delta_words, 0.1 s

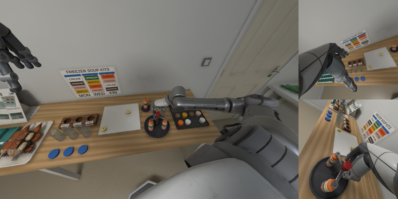R 65 586 445, 2 100 0, -95 2 30, 37, tips 14 24 134, 26 77 135, 7 77 135, -11 44 71. L -309 127 225, 0 100 0, 49 0 -87, 104, tips 9 10 133, 25 -112 135, 6 -113 135, -11 -113 131. Base. Head -29 44. Camera 763, 0 70 71, 100 0 0

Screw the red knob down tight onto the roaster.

R up 1 away 2 tipnear 1 ccw 25 tipleft 1 open 1t500500500i500499500m500500500r500500500 L left 1 tipaway 0 B500500500
